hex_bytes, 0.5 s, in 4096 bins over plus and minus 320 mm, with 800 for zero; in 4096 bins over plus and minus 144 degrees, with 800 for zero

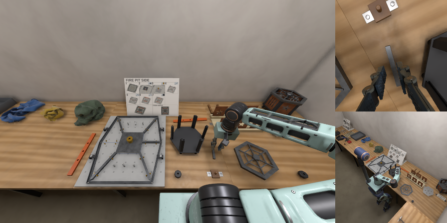R 286 597 333, 1 100 0, -98 1 18, 26. Base. Camera 1512, 0 69 73, 100 0 0

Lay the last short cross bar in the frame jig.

8028128FA800800800CF5800800800
